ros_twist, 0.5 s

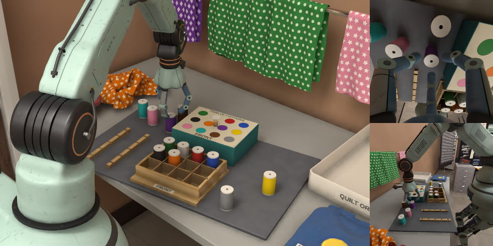R 519 237 862, 1 1 -100, -15 -99 -1, 44, tips 0 -30 146, 26 15 146, -26 15 147. Base. Camera -447 -712 1603, 64 59 -50, 68 -74 0

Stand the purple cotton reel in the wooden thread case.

twist: {linear: {x: 0.000, y: 0.000, z: -0.031}, angular: {x: 0.00, y: 0.00, z: 0.00}}
gripper: {position: 0.035}
thumb: {thumb_x: 0.000, thumb_y: 0.010, thumb_z: 0.001}
index: {index_x: -0.008, index_y: -0.004, index_z: -0.001}
middle: {middle_x: 0.009, middle_y: -0.005, middle_z: -0.001}
cmd_vel: {linear: {x: 0.000, y: 0.000}, angular: {z: 0.000}}
